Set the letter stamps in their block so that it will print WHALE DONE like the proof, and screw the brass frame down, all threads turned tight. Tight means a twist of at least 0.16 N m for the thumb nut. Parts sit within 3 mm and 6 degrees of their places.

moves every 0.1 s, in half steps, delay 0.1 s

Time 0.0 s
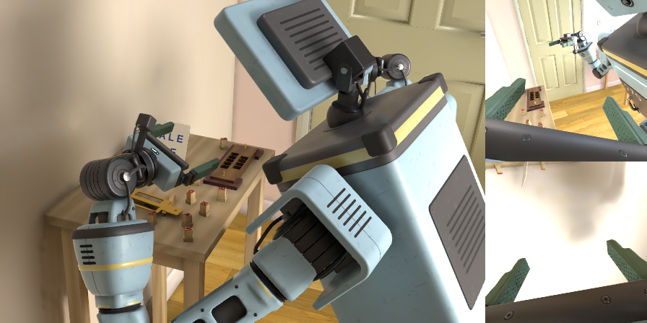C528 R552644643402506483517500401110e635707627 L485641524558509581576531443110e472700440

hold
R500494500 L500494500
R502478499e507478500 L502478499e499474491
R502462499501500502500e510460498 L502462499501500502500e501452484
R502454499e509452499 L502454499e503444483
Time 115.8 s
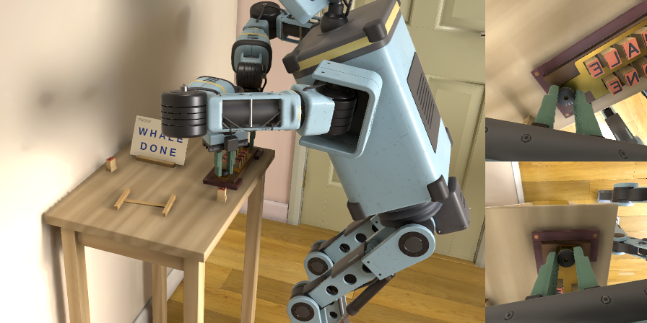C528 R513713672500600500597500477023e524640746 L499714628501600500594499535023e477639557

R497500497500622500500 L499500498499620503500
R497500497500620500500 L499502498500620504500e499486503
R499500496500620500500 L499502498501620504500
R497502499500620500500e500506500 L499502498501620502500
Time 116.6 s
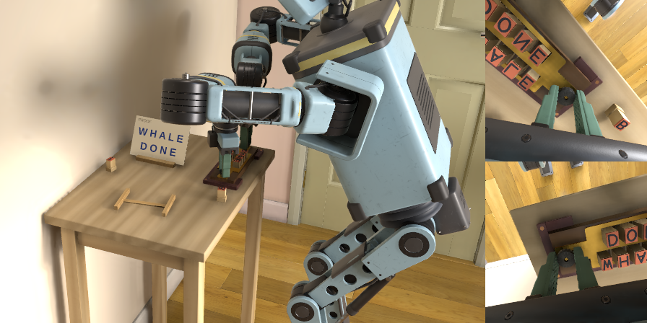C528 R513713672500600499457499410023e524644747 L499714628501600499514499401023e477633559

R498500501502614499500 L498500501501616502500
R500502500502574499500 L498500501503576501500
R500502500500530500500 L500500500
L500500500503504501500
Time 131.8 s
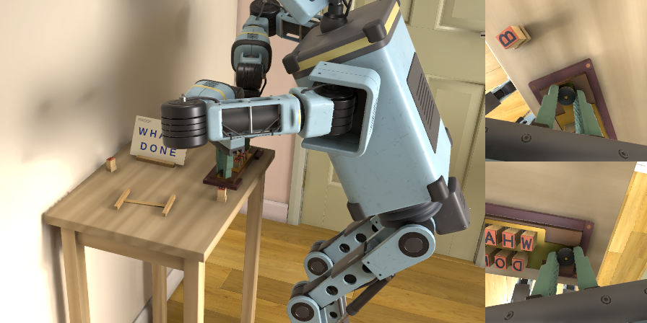C528 R513713672500600499500501600022e524637745 L498715628500600500449500586023e477644556

R500500500500612500500 L500500500499612503500
R500500500500614500500e500504500 L500500500499616503500e498484505
R500500500500620500500 L500500500499620503500
R500500500500620500500 L500500500499618503500e499486507
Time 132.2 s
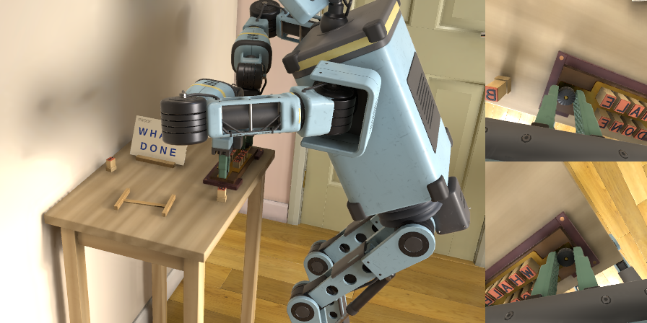C528 R513713672500600499575500567022e524638746 L499715628501600500530499595023e477642556

R500500500500620500500 L500500500499620503500
R500500500499620498500e500506500 L498500501499620503500e499486507
R500500500499620498500 L498500501499620503500
R500500500500620500500 L498500501500620504500e499486507
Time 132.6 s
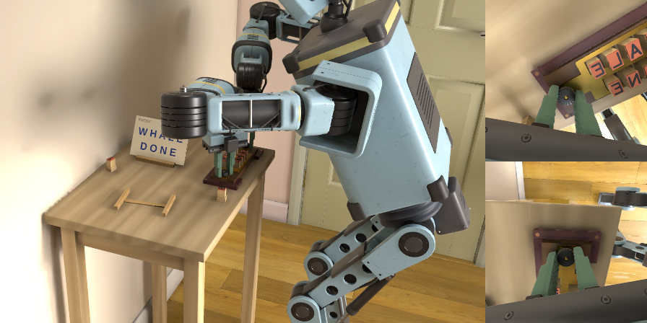C528 R513713672500600500599500483022e524640746 L499715628501600500593499537023e477639557

R502500499500618500500 L500500500501618504500
R500502500499620498500e500508500 L500500500501622504500e501486504
R499502498499622498500 L499500498501622504500
R499500498499620498500 L498500501501618504500e500486500
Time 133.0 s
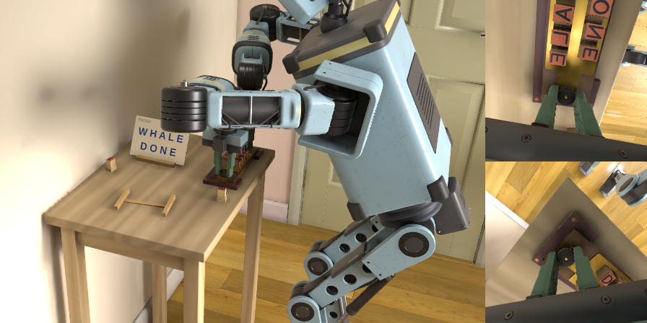C528 R513714672500600500549500413022e524642746 L499715628501600499587499450023e477636558

R500500500497618499500 L498500501501618504500
R500502500497620499500e503510503 L498500501501620502500
R500502500499620498500 L500500500501620502500
R500502500500620500500 L500500500503620501500e503490501
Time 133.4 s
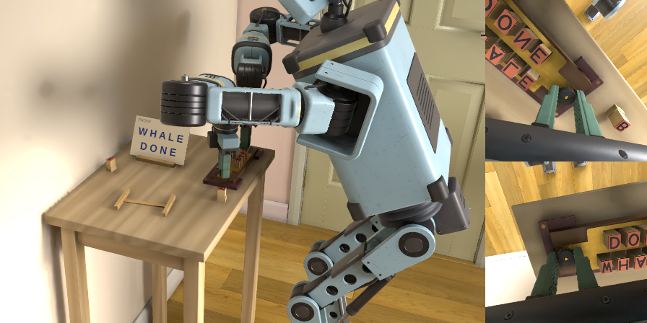C528 R513714672500600500463500407022e524644747 L498715628500600499516499401023e477634559

R500500500500618500500 L500500500503620501500
R500500500500580500500 L502500499502580499500
R497500499500534500500 L502500499502534499500
hold
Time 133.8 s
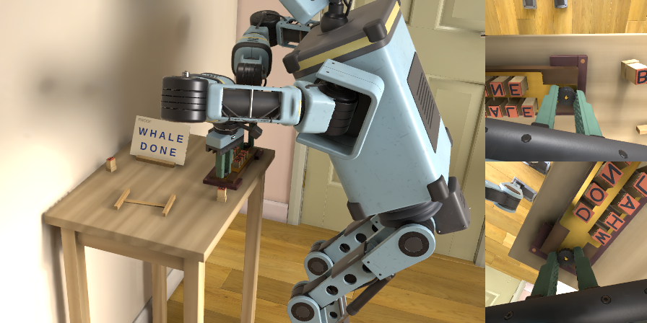C528 R513714672501600500409500458022e525647747 L498715628500600500443500418023e477632560

hold
R500500500500500500500
hold
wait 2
R500500500500500500511 L502500499500502500510
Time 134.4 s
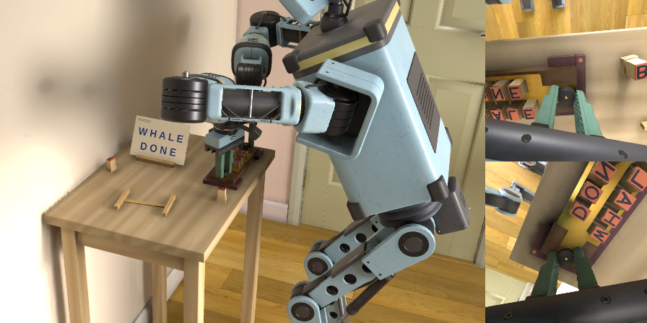C528 R513714672501600499408501461022e525647747 L498715628500600500440500420023e477632559

hold
R498500501500504500500
hold
hold
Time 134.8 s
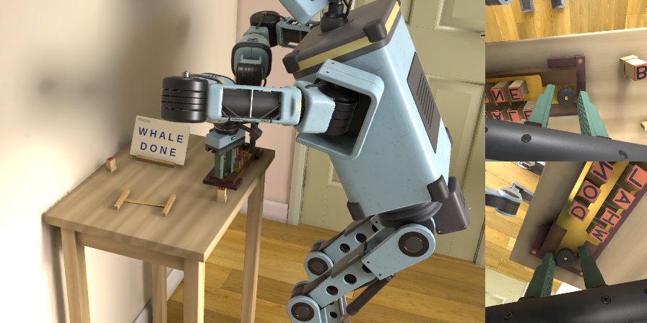C528 R513714672501600499407500462033e525647747 L499715628500600500440500420033e477632560

R499490498 L498490501
R500476500 L500474500
R500452506500496504500 L496448495501496502500
R496428517499492509500 L488422492505488507500
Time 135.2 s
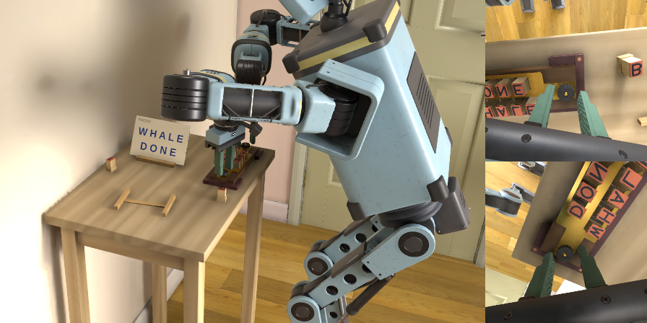C528 R513710672500600499407500462033e525646747 L498711628500600500440500420033e477631559

R488414539500482517500 L467406477510468515500e534448439
R481410570503468529526 L439400455517442526527e551454411
R475422594505456535500 L416408441522424528500e562474396
R474446603510452530500 L407428434524418523500e562498402
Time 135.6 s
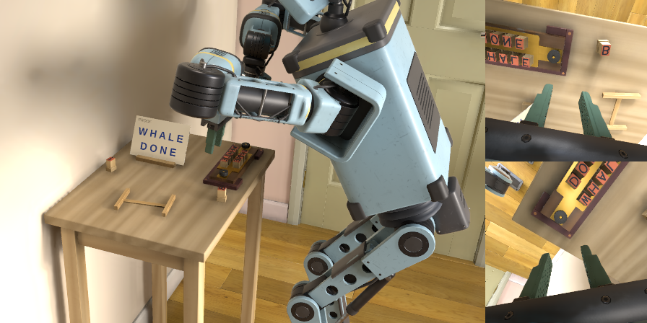C528 R509692683483599499417485446049e532635757 L488691621484598507468502405045e485621546

R477472589511458522500 L419454442522430513500e551512424
R482490563510472513500 L441478459516450507500
R492500533507484506500 L468494478508472503500
L488500492
